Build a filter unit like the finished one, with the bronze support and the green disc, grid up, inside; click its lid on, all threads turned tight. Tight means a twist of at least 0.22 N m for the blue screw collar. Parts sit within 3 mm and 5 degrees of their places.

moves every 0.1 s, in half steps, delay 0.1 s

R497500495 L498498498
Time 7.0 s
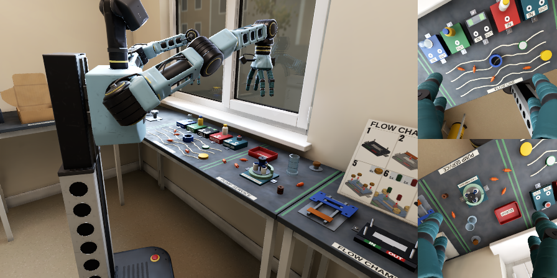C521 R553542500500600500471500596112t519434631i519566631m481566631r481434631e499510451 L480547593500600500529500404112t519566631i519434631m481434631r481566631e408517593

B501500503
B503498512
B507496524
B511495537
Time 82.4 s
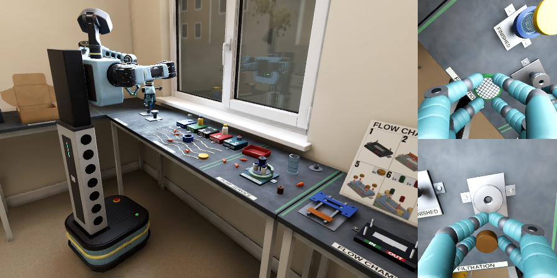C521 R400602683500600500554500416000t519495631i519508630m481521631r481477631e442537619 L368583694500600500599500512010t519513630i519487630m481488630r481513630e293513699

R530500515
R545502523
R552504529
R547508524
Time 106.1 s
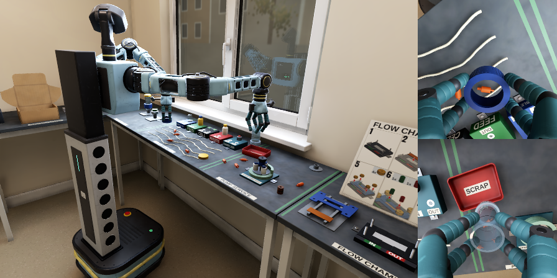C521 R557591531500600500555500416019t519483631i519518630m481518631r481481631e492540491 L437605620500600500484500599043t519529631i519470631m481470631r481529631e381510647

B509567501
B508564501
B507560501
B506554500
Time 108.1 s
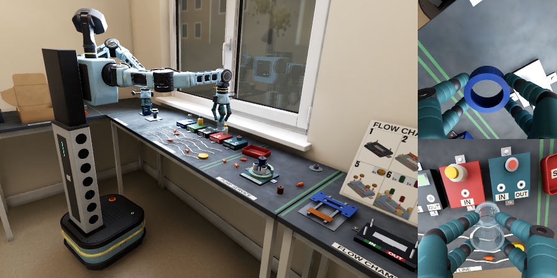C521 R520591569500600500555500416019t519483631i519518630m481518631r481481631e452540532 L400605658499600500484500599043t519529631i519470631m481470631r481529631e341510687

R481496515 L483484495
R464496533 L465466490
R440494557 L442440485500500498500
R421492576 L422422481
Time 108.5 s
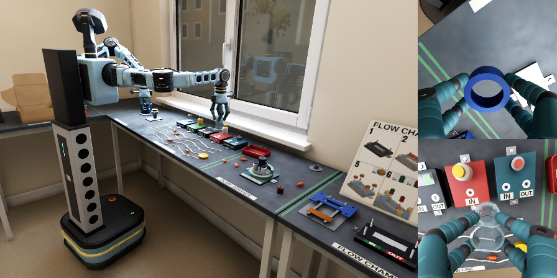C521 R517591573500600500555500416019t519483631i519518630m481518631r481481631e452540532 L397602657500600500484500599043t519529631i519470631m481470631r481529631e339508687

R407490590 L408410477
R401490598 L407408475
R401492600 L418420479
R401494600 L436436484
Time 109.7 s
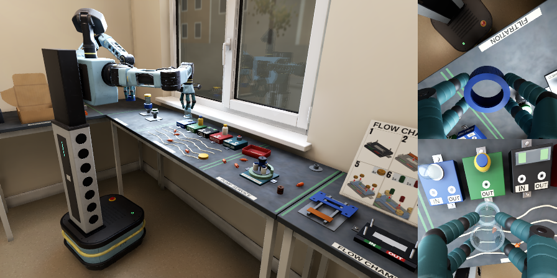C521 R470588622501600500555499416019t519483631i519518630m481518631r481481631e458540545 L376581652500600500484500599043t519529631i519470631m481470631r481529631e317494689

R399496599 L498498500
R401496600
R399496599
R401496600
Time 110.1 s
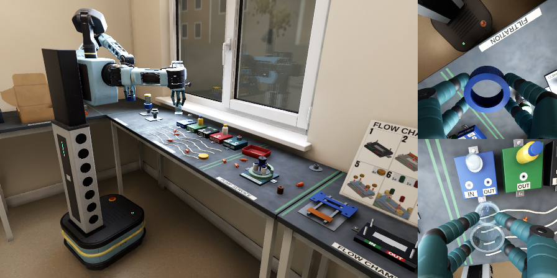C521 R454588639501600499555499416019t519483631i519518630m481518631r481481631e462540561 L376581652500600500484500599043t519529631i519470631m481470631r481529631e317494689

R399496599
R401496600
R401498600e471492619
R401498600
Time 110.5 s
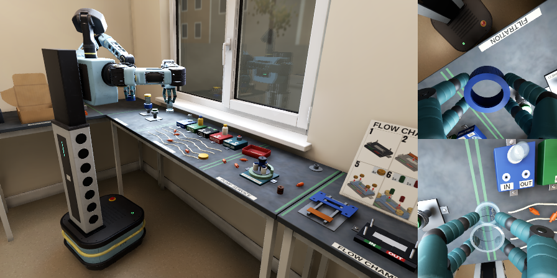C521 R437588656501600499555499416019t519483631i519517630m481518631r481481631e461540581 L376581652500600500484500599043t519529631i519470631m481470631r481529631e317494689

R401500598
R401502598
R401504598
R406506594
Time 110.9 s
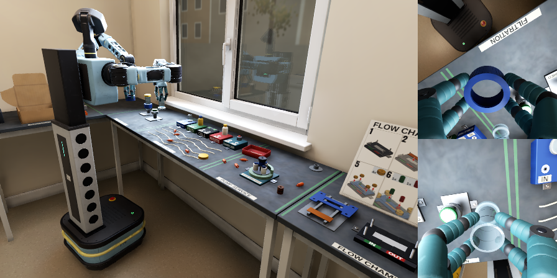C521 R421588673501600499555499416019t519483631i519517630m481518631r481481631e453539601 L376581652500600500484500599043t519529631i519470631m481470631r481529631e317494689

R421512578
R440516559
R464514535
R483508516
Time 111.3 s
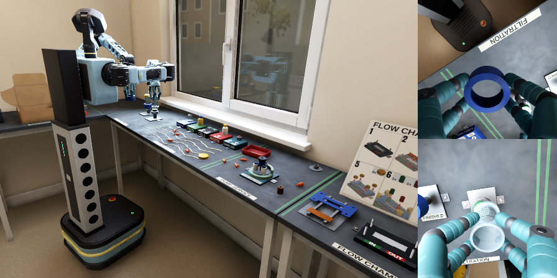C521 R408590686501600499555499416019t519483631i519517630m481518631r481481631e442539616 L376581652500600500484500599043t519529631i519470631m481470631r481529631e317494689

Lt499492498i501515496m501515497r501486497
hold
Rt499506498i501489496r501514495
hold
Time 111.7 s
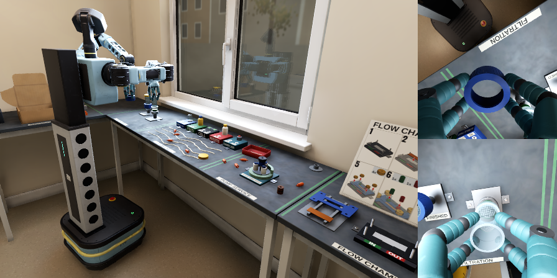C521 R407591687501600500555500416019t519483631i519518630m481518631r481481631e440539618 L376581652500600500484500599043t519529631i519470631m481470631r481529631e317494689

hold
hold
R503498496
hold
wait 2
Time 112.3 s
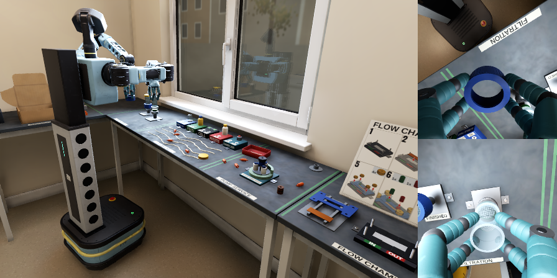C521 R407591687501600500555500416019t519482631i519518630m481518631r481481631e440539618 L376581652500600500484500599043t518529631i519470631m481470631r481529631e317494689

R498500498
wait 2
R498506498
R498512498
R498516498
R498518498
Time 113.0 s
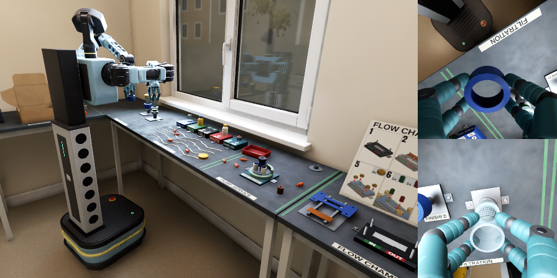C521 R407592687501600500555500416019t519482631i519518630m481518631r481481631e440540618 L376581652500600500484500599043t518529631i519470631m481470631r481529631e317494689

R498516498
R498514498
R500508498
R500506498
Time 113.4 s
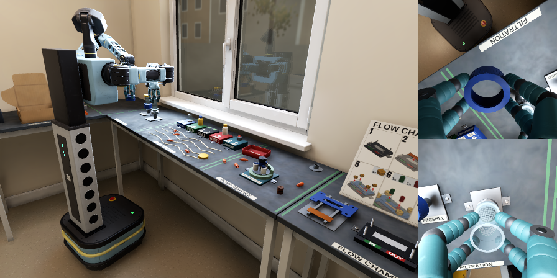C521 R407595687501600500555500416019t519482631i519518630m481518631r481481631e440541618 L376581652500600500484500599043t518529631i519470631m481470631r481529631e317494689

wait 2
Rt500503499i500494498m500493498r500507498 Lt500485497i501524493m501524493r501477493
Rt500500501i500501500m500501500r500499500 Lt500477493i501535486m501535486r501466486
Rt500498500i500502500m500502500r500498500 Lt500476493m500536486r500465486
Rt500496500i500504500m500504500r500496500 Li500535486
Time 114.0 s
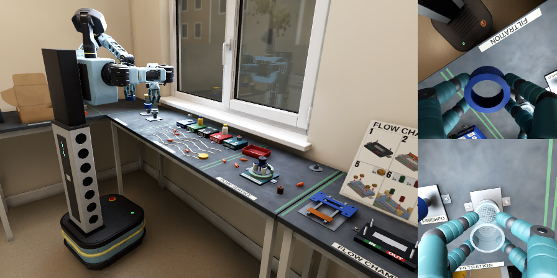C521 R407595687500600500555500416021t519481631i519519631m481520631r481480631e440542618 L376581652500600500484500599041t519528631i519471631m481471631r481529631e317494689

Rt500492499i500507500m500507500r500493500
Rt500492500i500508500m500508500r500492500 Lt499478493
Rt500495500i500506500m500505500r500496500
Ri500503500m500502500
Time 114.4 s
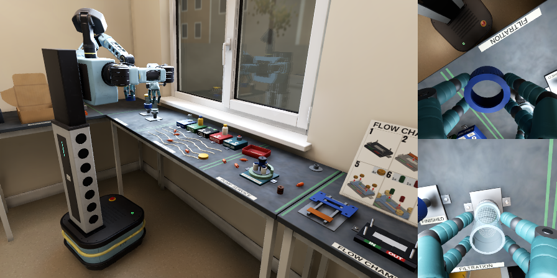C521 R407596687501600500555500416036t519474631i519526631m481527631r481473631e440542618 L376581652500600500484500599041t519528631i519471631m481471631r481529631e317494689

R498498498
hold
R498496498
hold
R498486498t500494500i500506500m500506500r500494500
R500468498
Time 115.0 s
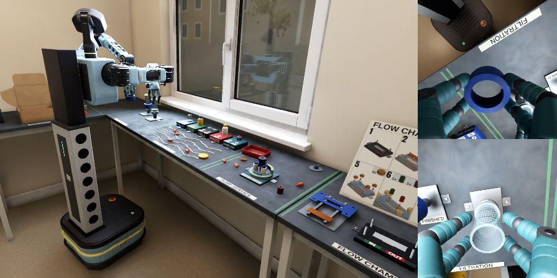C521 R407596687501600500555500416038t519473631i519527631m481528631r481473631e440542618 L376581652500600500484500599041t519528631i519471631m481471631r481529631e317494689

R506450485
R520438463
R537446433t500499500 L507498507500492500500
R554466405 L521498522500480500500
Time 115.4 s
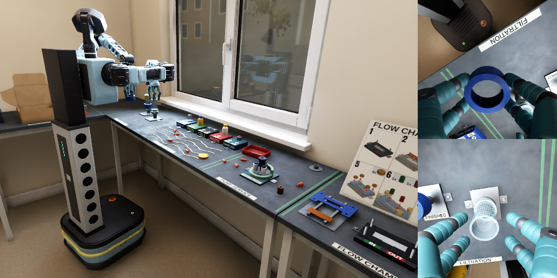C521 R408589685501600500555500416049t519467631i519533631m481533631r481467631e442539616 L376581652500600500484500599041t519528631i519471631m481471631r481529631e317494689

R564488389 L543498545500460500500
R568504379 L564498569500442500500
R568512377 L579498590500426500500
R568514377 L587498601502418500500
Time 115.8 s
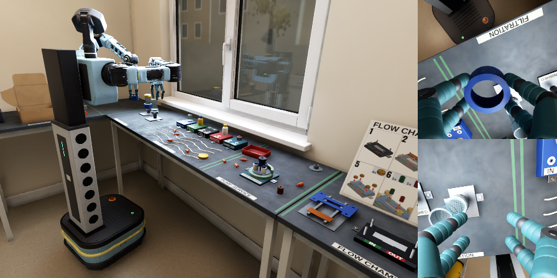C521 R418585668501600501555501416050t519467631i519533631m481533631r481467631e454538601 L382581659500600499465501594041t519528631i519471631m481471631r481529631e319495689

R568518379 L588500605502414500500
R568520379 L589502603502414498500
R566520377 L580508594502422498500
R566522377 L567512577502434498500
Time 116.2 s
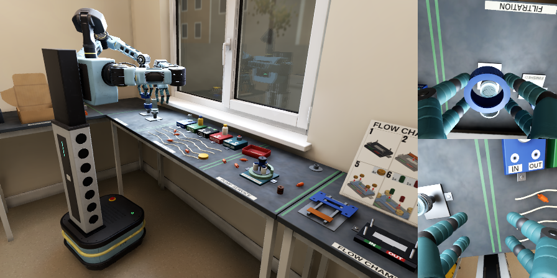C521 R430588648500600501555501417050t519467631i519533631m481533631r481467631e461540578 L397581676499600499426500567041t519528631i519471631m481471631r481529631e327498689

R566522377 L544514554502454498500i501535486m501536485r501465486
R566524379 L522508528502474498500
R566524379
R566524379 L500500502
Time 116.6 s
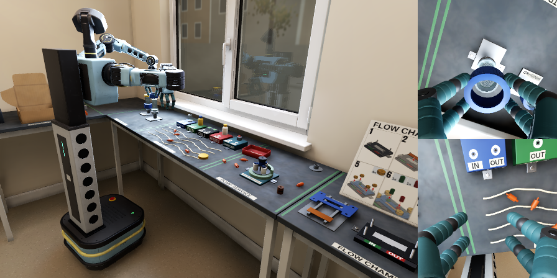C521 R441592628500600501555501416050t519467631i519533631m481533631r481467631e461541554 L407583686499600499409500541041t519528631i519471631m481471631r481529631e334502688

R566524381
R566524381
R566526381
R566526381e426490405
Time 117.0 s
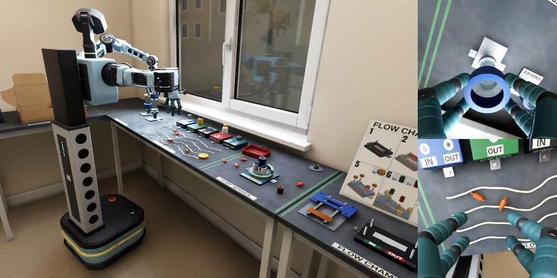C521 R453596608500600501555501416050t519467631i519533631m481533631r481467631e451540531 L407583687500600500408500540041t519528631i519471631m481471631r481529631e334503688

R564526381e426494419
R563526383e428496432
R563526383
R565528383
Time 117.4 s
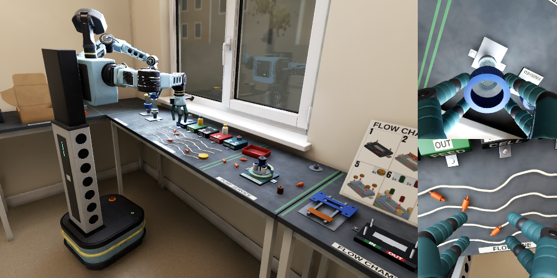C521 R464601588500600501555501416050t519467631i519533631m481533631r481467631e438538516 L407583687500600500408500540041t519528631i519471631m481471631r481529631e334503688

R565528383
R565528383e459494475
R563528383e467498480
R565528383e476504486
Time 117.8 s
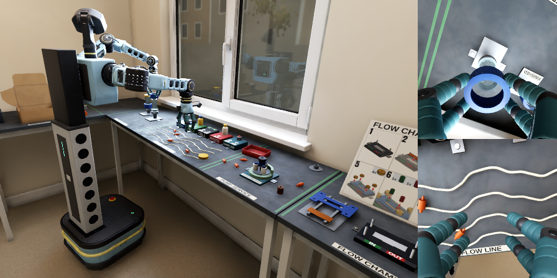C521 R475606568500600501555501416050t519467631i519533631m481533631r481467631e429536509 L407583687500600500408500540041t519528631i519471631m481471631r481529631e334503688

R565528383
R565530383
R565532385
R563532386
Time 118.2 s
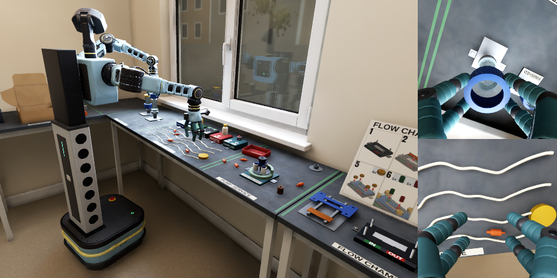C521 R487611548499600501555501416050t519467631i519533631m481533631r481467631e425537507 L407583687500600500408500540041t519528631i519471631m481471631r481529631e334503688

R557532398e519514509
R546528414
R533522443
R517512470
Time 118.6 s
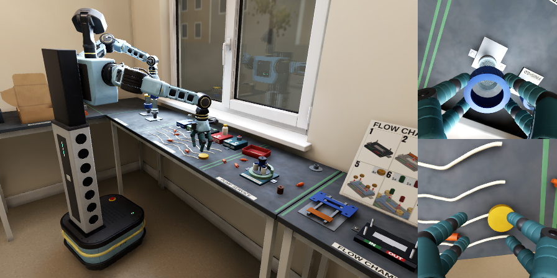C521 R497617530499600501555501416050t519467631i519533631m481533631r481467631e427538508 L407583687500600500408500540041t519528631i519471631m481471631r481529631e334503688

hold
hold
hold
R498498500
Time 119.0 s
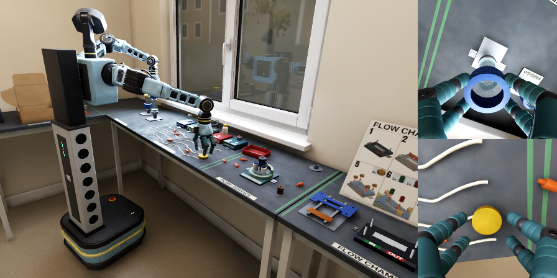C521 R499618526500600500555500416050t519467631i519533631m481533631r481467631e428539509 L407583687500600500408500540041t519528631i519471631m481471631r481529631e334503688

R498500500 L498500500500498500500
R498508500 L498512500500490500500
R496518501 L496524499500484500500
R496526501 L496534499500486500500
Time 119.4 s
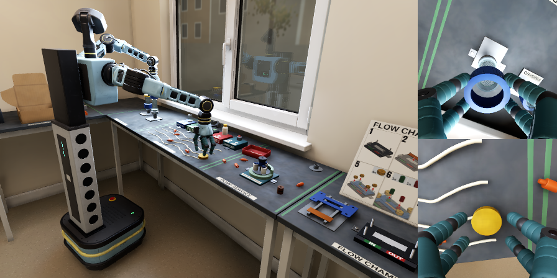C521 R499619526500600500555500416050t519467631i519533631m481533631r481467631e428539509 L407584687500600500407500537041t519528631i519471631m481471631r481529631e334503688

R498530500m500499500 L496536499i501535486m501536485r501465486
R498526500t500504499i500493499m500493499r500507499 L498532500i501535486m501536485r501465486
R498518500t500503500i500498500m500497500r500503500 L496526499i501535486m501536485r501465486
R496510501t500506500i500491499m500491499r500509499 L496520499i501535486m501536485r501465486
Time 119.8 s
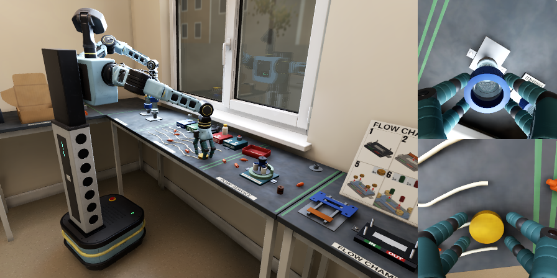C521 R499624526500600500555500416046t519469630i519530630m481530631r481469630e430539510 L407590687500600500405500532041t519528631i519471631m481471631r481529631e336505688

Rt500500501i500501501m500501501r500499501 L496514499i501535486m501536485r501465486
L498512500i501535486m501536485r501465486
R498498500 L498510500i501535486m501536485r501465486
Rm500502500 L498508500i501535486m501536485r501465486
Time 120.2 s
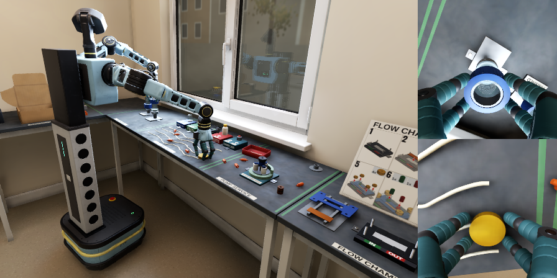C521 R499625527500600500555500416043t519470631i519529631m481529631r481471631e430539510 L407593687500600500405500533041t519528631i519471631m481471631r481529631e337506688

Li501535486m501536485r501465486
Li501535486m501536485r501465486
Rt500505500i500495500m500495500r500505500 Li501535486m501536485r501465486
Li501535486m501536485r501465486
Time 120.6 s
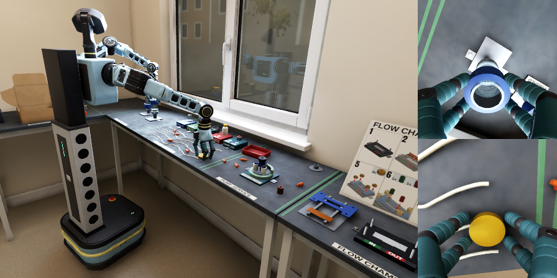C521 R499625526500600500555500416044t519470631i519530631m481530631r481470631e430539510 L407594687500600500405500533041t519528631i519471631m481471631r481529631e337506688

Rt500505500i500495500m500495500r500505500 Li501535486m501536485r501465486
Rt500505500i500495500m500494500r500506500 Li501535486m501536485r501465486
Rt500505500i500495500m500494500r500506500 Li501535486m501536485r501465486
Rt500501500i500499500m500499500r500501500 Li501535486m501536485r501465486
Rt500509497i500486496m500486496r500514496 Li501535486m501536485r501465486
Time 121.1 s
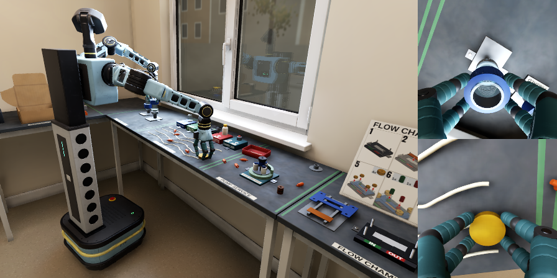C521 R499625527500600500555500416033t519476632i519525632m481525632r481475632e430539510 L407594687500600500405500533041t519528631i519471631m481471631r481529631e337506688

Rt500517493i500473489m500473489r500527489 Li501535486m501536485r501465486
Rt500523490i500465483m500464482r500536483 Li501535486m501536485r501465486
Rr500534483 Li501535486m501536485r501465486
Li501535486m501536485r501465486
Li501535486m501536485r501465486
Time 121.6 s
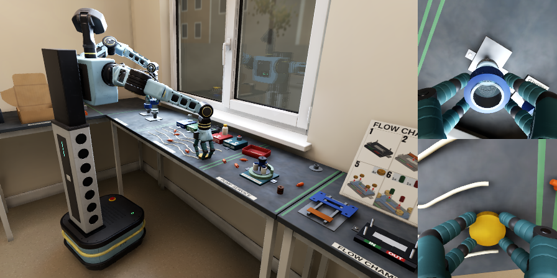C521 R499625526500600500555500416027t520479630i519522631m481523631r481478631e430539510 L407594687500600500405500533041t519528631i519471631m481471631r481529631e337506688

Li501535486m501536485r501465486
Li501535486m501536485r501465486
Li501535486m501536485r501465486
Li501535486m501536485r501465486
Lt499478494i502535486m501536485r502465486
R496498501 Li502535486m501536485r502465486
L496498499i502535486m502536485r502465486
Li502535485m502536484r502465485
Li502535485m502536484r502465485
Li502535485m502536484r502465485
Li502535486m502536485r502465486
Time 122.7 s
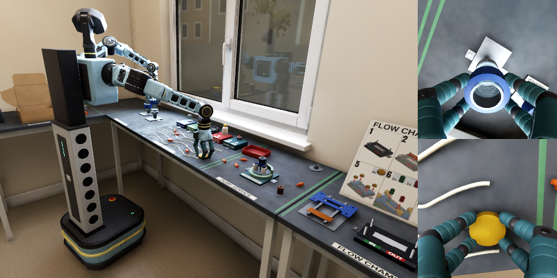C521 R499625527500600500555500416027t520479630i519522631m481523631r481478631e430539510 L407594687500600500405500533041t519528631i519471631m481471630r481529631e337506688

Li502535486m502535485r502465486
Rt498519492i501467483m501466483 L498508500i502535486m502535485r502465486
L498522500i502535486m502535485r502465486
L498538500i502535486m502536485r502465486
L498552502i502535486m502536485r502465486
L498556502i502535486m502535485r502465486
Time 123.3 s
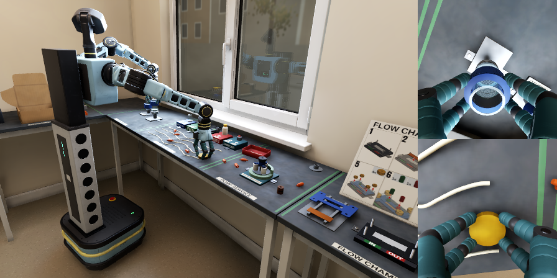C521 R499625527500600500555500416027t519479630i519522630m481523631r481478631e430539510 L407597687500600500405500533041t519528631i519471631m481471630r481529631e338508689

L496552499i502535486m502535485r502465486
L496540499i502535486m502535485r502465486
L496530499i502535486m502536485r502465486
L498518500500524498500i502535486m502536485r502465486
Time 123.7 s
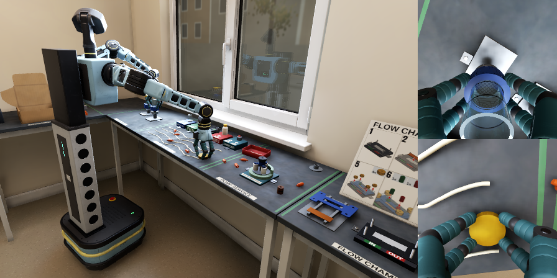C521 R499625527500600500555500416027t519479630i519522630m481523631r481478631e430539510 L407606687499600500405499532041t519528631i519471631m481471630r481529631e341512689

L498510500500568498500i502535486m502535485r502465486
L498504502500610498500i502535486m502535485r502465486
Rt499520493i501467484m501466483r501533484 L498504502500634500500i502535486m502535485r502465486
L498504502500642500500i502535486m502535485r502465486
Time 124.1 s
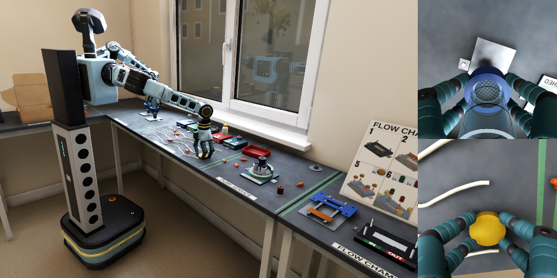C521 R499625526500600500555500416027t519479630i519522630m481523631r481478631e430539510 L407608687500600500420500559041t519528631i519471631m481471630r481529631e340515691

L498504502500644500500i502535486m502535485r502465486
Ri501467484m501466483r501533484 L498504502500644500500i502535486m502535485r502465486
Ri501467483m501466482r501533483 L498504502500644500500i502535486m502535485r502465486
Ri501467483m501466482r501533483 L498504502500644500500i502535486m502535485r502465486
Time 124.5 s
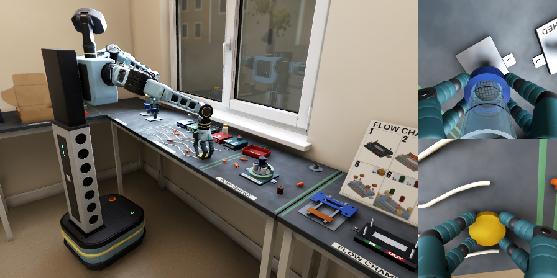C521 R499625527500600500555500416027t519479630i519522630m481523631r481478631e430539510 L407608687500600500489500599041t519528631i519471631m481471630r481529631e338519694

Ri501467484m501466483r501533484 L498504502500644500500i502535486m502535485r502465486
Ri501467484m501466483r501533483 L498504502500644500500i502535486m502535485r502465486e497520508
Ri501467484m501466483r501533483 L498504502500644500500i502535486m502535485r502465486
Ri501467484m501466483r501533483 L498504502500644500500i502535486m502535485r502465486
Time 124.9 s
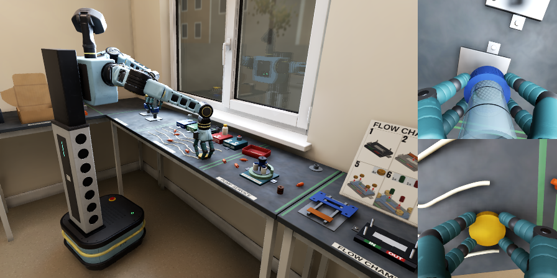C521 R499625527500600500555500416027t519479630i519522630m481522631r481478631e430539510 L407608687500600500566500575041t519528631i519471631m481471630r481529631e337523697

Ri501467484m501466483r501533483 L498504502500646500500i502535486m502535485r502465486
Ri501467484m501466483r501533483 L498504502500646500500i502535486m502535485r502465486
Ri501467484m501466483r501533483 L498504502500644500500i502535486m502535485r502465486
Ri502467484m501466483r502533483 L498504502500644500500i502535486m502535485r502465486
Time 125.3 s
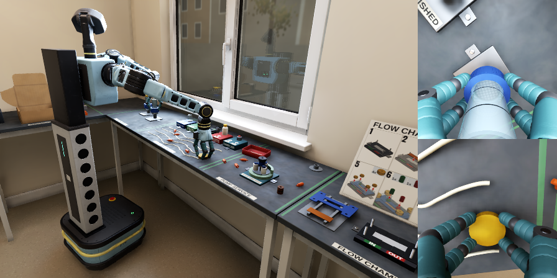C521 R499625527500600500555500416027t519479630i519522630m481522631r481478631e430539510 L407608687500600500600500501041t519528631i519471631m481471630r481529631e336526698

Ri502467484m502466483r502533483 L498504502500644500500i502535486m502535485r502465486e497512504
Ri502467484m502466483r502533483 L498504502500644500500i502535486m502535485r502465486
Ri502467484m502466483r502533483 L498504502500644500500i502535486m502535485r502465485
Ri502467484m502466483r502533483 L498504502500644500500i502535486m502535485r502465485
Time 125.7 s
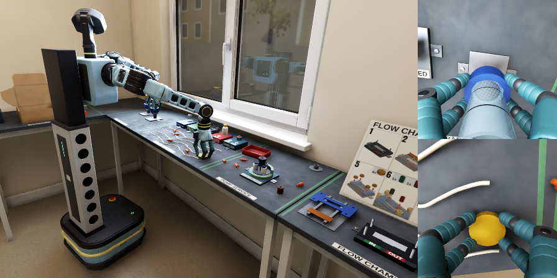C521 R499625527500600500555500416027t519479630i519522630m481522631r481478631e430539510 L407608687500600500568500426041t519528631i519471631m481471630r481529631e335529699

Ri502467484m502466483r502533483 L498504502500646500500i502535486m502535485r502465486
Ri502467484m502466483r502533483 L498502502500646498500i502535486m502535485r502465485
Ri502467484m502466483r502533483 L498504502500644498500i502535486m502535485r502465485
Ri502467484m502466483r502533483 L498504502500644500500i502535486m502535485r502465485e498510502
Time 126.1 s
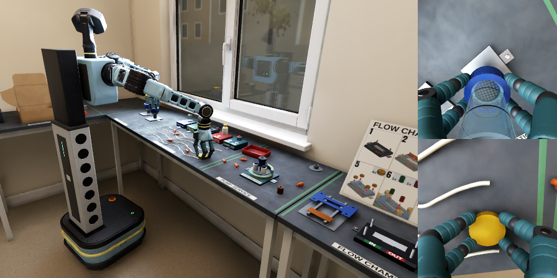C521 R499625527500600500555500416027t519479630i519522630m481522631r481478631e430539510 L407609687500600500490500400041t519528631i519471631m481471630r481529631e335532700

Ri502467484m502466483r502533483 L498504502500644500500t499478493i502535486m502535485r502465485
Ri502467484m502466483r502533483 L498504502502646500500t499489498i501519495m501519495r501481495
Ri502467484m502466483r502533483 L498504502500644498500t500500501i500501500m500499500r500501500
Ri502467484m502466483r502533483 L498504502500620500500t500502500i500498500m500498500r500502500
